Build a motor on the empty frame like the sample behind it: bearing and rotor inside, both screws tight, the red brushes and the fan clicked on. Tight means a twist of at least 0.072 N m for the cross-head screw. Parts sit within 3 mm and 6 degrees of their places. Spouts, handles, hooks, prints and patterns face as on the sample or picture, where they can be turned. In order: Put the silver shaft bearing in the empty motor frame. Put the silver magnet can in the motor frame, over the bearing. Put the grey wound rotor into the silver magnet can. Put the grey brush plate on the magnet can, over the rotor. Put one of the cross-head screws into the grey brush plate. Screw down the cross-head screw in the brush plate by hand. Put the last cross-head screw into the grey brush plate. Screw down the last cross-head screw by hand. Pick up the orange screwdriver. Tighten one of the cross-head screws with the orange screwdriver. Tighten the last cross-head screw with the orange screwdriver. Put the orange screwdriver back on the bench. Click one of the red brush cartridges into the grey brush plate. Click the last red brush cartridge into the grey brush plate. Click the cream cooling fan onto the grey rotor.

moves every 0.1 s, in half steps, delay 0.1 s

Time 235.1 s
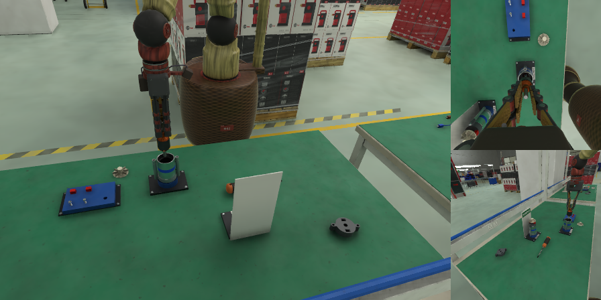C536 R461615428500600500475500597017e487484510

R500514504
R502528504
R502536502
R502544504
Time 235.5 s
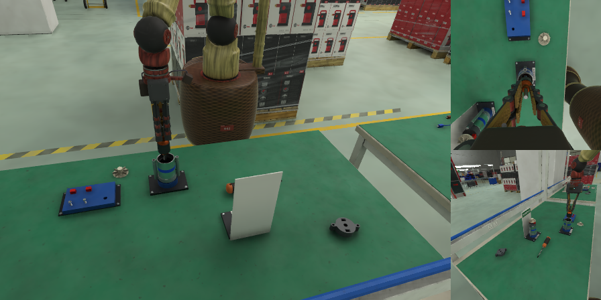C536 R461621428500600500475500597017e486486507

R502544502
R502536504
R502524502
R502516504
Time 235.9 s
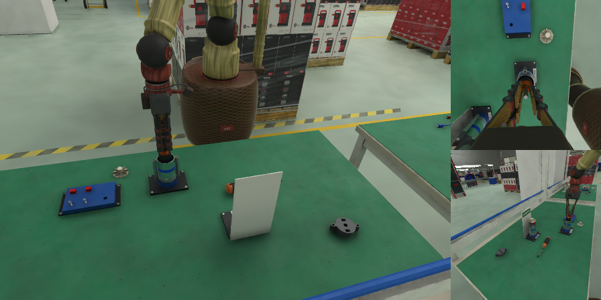C536 R461630428500600500475500597017e484489504

R502512502
R502512502
R500514502
R500518504
